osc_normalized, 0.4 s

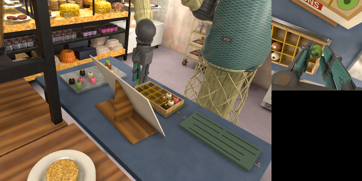R 733 -211 100, 0 0 -100, -4 -100 0, 26. Camera 1456 272 586, -69 -48 -54, -61 78 10

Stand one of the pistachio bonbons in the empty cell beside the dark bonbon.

[0.022, 0.572, -0.026, -0.001, -0.002, -0.079, 0.61]
